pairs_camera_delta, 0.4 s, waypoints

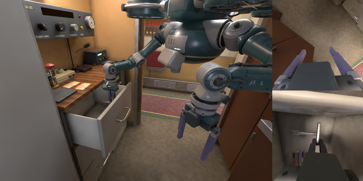R -151 83 800, -1 89 45, 96 13 -23, 11. L 174 172 395, -2 90 44, -49 -39 78, 80. Camera 1090, 2 -90 -44

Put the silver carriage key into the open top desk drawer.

R: position x=-2 y=+46 z=+23 rotation rx=-0.1 ry=-0.2 rz=+0.4 grip=-11 | L: position x=+0 y=+0 z=+0
